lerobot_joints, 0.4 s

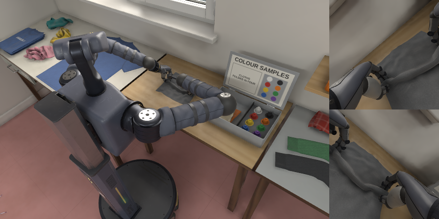R joints 80 34 -101 105 39 -68 85, 559 -88 18, 1 2 -100, 100 3 1, 11, tips 15 36 124, 24 61 125, 6 61 125, -10 41 63, -21 40 57. L joints 93 34 -118 101 45 -51 85, 582 116 15, 0 -3 -100, -99 11 -1, 10, tips 15 -36 124, 24 -62 125, 6 -60 125, -10 -41 65, -22 -40 58. Torso joints 601. Base. Camera -259 -649 1006, 47 47 -75, 61 -79 -11
{"right_j1.pos": 80.2, "right_j2.pos": 33.6, "right_j3.pos": -101.1, "right_j4.pos": 104.9, "right_j5.pos": 39.3, "right_j6.pos": -67.7, "right_j7.pos": 84.7, "right_grip.pos": 11, "right_thumb_x.pos": 15.3, "right_thumb_y.pos": 35.6, "right_thumb_z.pos": 124.3, "right_index_x.pos": 23.7, "right_index_y.pos": 61.3, "right_index_z.pos": 125.2, "right_middle_x.pos": 6.2, "right_middle_y.pos": 61.5, "right_middle_z.pos": 125.3, "right_ring_x.pos": -10.0, "right_ring_y.pos": 41.0, "right_ring_z.pos": 63.4, "right_little_x.pos": -21.1, "right_little_y.pos": 39.6, "right_little_z.pos": 57.3, "left_j1.pos": 92.9, "left_j2.pos": 34.1, "left_j3.pos": -117.9, "left_j4.pos": 101.2, "left_j5.pos": 45.0, "left_j6.pos": -50.9, "left_j7.pos": 85.2, "left_grip.pos": 11, "left_thumb_x.pos": 15.4, "left_thumb_y.pos": -36.1, "left_thumb_z.pos": 123.6, "left_index_x.pos": 23.6, "left_index_y.pos": -62.4, "left_index_z.pos": 124.8, "left_middle_x.pos": 6.0, "left_middle_y.pos": -60.3, "left_middle_z.pos": 124.6, "left_ring_x.pos": -9.8, "left_ring_y.pos": -40.6, "left_ring_z.pos": 64.8, "left_little_x.pos": -21.7, "left_little_y.pos": -39.5, "left_little_z.pos": 58.2, "t1.pos": 600.8, "forward.pos": 0.0, "left.pos": 0.0, "turn_left.pos": 0.0}

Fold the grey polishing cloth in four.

{"right_j1.pos": 81.2, "right_j2.pos": 32.9, "right_j3.pos": -101.9, "right_j4.pos": 103.0, "right_j5.pos": 40.3, "right_j6.pos": -66.3, "right_j7.pos": 84.2, "right_grip.pos": 20, "right_thumb_x.pos": 15.3, "right_thumb_y.pos": 29.6, "right_thumb_z.pos": 124.3, "right_index_x.pos": 23.6, "right_index_y.pos": 64.3, "right_index_z.pos": 125.2, "right_middle_x.pos": 6.2, "right_middle_y.pos": 64.5, "right_middle_z.pos": 125.3, "right_ring_x.pos": -10.0, "right_ring_y.pos": 41.0, "right_ring_z.pos": 65.4, "right_little_x.pos": -21.1, "right_little_y.pos": 39.6, "right_little_z.pos": 59.3, "left_j1.pos": 92.7, "left_j2.pos": 34.1, "left_j3.pos": -118.0, "left_j4.pos": 101.1, "left_j5.pos": 44.9, "left_j6.pos": -50.8, "left_j7.pos": 85.3, "left_grip.pos": 13, "left_thumb_x.pos": 14.7, "left_thumb_y.pos": -34.8, "left_thumb_z.pos": 124.0, "left_index_x.pos": 23.7, "left_index_y.pos": -62.6, "left_index_z.pos": 124.9, "left_middle_x.pos": 6.0, "left_middle_y.pos": -61.2, "left_middle_z.pos": 124.9, "left_ring_x.pos": -9.8, "left_ring_y.pos": -40.6, "left_ring_z.pos": 65.0, "left_little_x.pos": -21.5, "left_little_y.pos": -39.5, "left_little_z.pos": 58.3, "t1.pos": 600.8, "forward.pos": 0.0, "left.pos": 0.0, "turn_left.pos": 0.0}
